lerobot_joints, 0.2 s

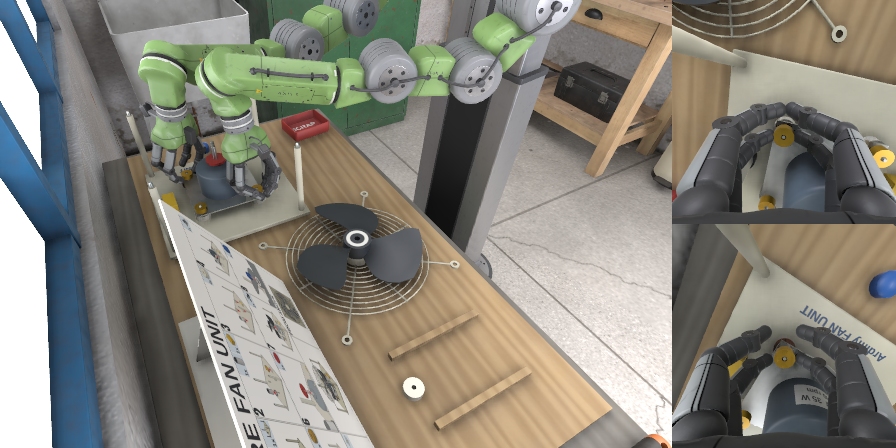R joints -7 56 8 40 127 125 -64, 709 -166 58, 7 -15 -99, -91 -41 -1, 26, tips 18 -21 147, 18 21 147, -18 21 146, -18 -22 146. L joints -24 39 44 17 120 138 -28, 598 4 57, -8 17 -98, 100 5 -7, 0, tips 19 8 143, 18 -6 142, -18 -17 146, -18 18 145. Torso joints 639. Base. Camera 873 666 630, -42 -58 -69, -81 58 1
{"right_j1.pos": -6.6, "right_j2.pos": 56.0, "right_j3.pos": 7.7, "right_j4.pos": 40.2, "right_j5.pos": 126.9, "right_j6.pos": 124.9, "right_j7.pos": -63.5, "right_grip.pos": 20, "right_thumb_x.pos": 18.4, "right_thumb_y.pos": -20.5, "right_thumb_z.pos": 146.6, "right_index_x.pos": 18.4, "right_index_y.pos": 21.2, "right_index_z.pos": 146.7, "right_middle_x.pos": -18.4, "right_middle_y.pos": 21.2, "right_middle_z.pos": 146.4, "right_ring_x.pos": -18.4, "right_ring_y.pos": -21.6, "right_ring_z.pos": 146.4, "left_j1.pos": -23.8, "left_j2.pos": 38.6, "left_j3.pos": 44.1, "left_j4.pos": 17.5, "left_j5.pos": 120.0, "left_j6.pos": 137.9, "left_j7.pos": -28.1, "left_grip.pos": 0, "left_thumb_x.pos": 18.6, "left_thumb_y.pos": 8.2, "left_thumb_z.pos": 143.2, "left_index_x.pos": 18.4, "left_index_y.pos": -5.5, "left_index_z.pos": 141.8, "left_middle_x.pos": -18.4, "left_middle_y.pos": -17.5, "left_middle_z.pos": 145.6, "left_ring_x.pos": -18.4, "left_ring_y.pos": 18.1, "left_ring_z.pos": 145.4, "t1.pos": 639.5, "forward.pos": 0.0, "left.pos": 0.0, "turn_left.pos": 0.0}

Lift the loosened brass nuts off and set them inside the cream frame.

{"right_j1.pos": -6.6, "right_j2.pos": 62.0, "right_j3.pos": 2.7, "right_j4.pos": 35.9, "right_j5.pos": 125.7, "right_j6.pos": 126.0, "right_j7.pos": -40.4, "right_grip.pos": 15, "right_thumb_x.pos": 18.4, "right_thumb_y.pos": -17.0, "right_thumb_z.pos": 146.6, "right_index_x.pos": 18.4, "right_index_y.pos": 17.1, "right_index_z.pos": 146.7, "right_middle_x.pos": -18.4, "right_middle_y.pos": 18.2, "right_middle_z.pos": 146.4, "right_ring_x.pos": -18.4, "right_ring_y.pos": -18.6, "right_ring_z.pos": 146.4, "left_j1.pos": -22.6, "left_j2.pos": 40.4, "left_j3.pos": 39.1, "left_j4.pos": 21.7, "left_j5.pos": 118.5, "left_j6.pos": 145.0, "left_j7.pos": -6.8, "left_grip.pos": 11, "left_thumb_x.pos": 18.6, "left_thumb_y.pos": 16.7, "left_thumb_z.pos": 146.3, "left_index_x.pos": 18.4, "left_index_y.pos": -16.9, "left_index_z.pos": 146.2, "left_middle_x.pos": -18.4, "left_middle_y.pos": -16.8, "left_middle_z.pos": 146.8, "left_ring_x.pos": -18.4, "left_ring_y.pos": 16.5, "left_ring_z.pos": 146.6, "t1.pos": 639.3, "forward.pos": -0.1, "left.pos": 0.1, "turn_left.pos": 0.0}
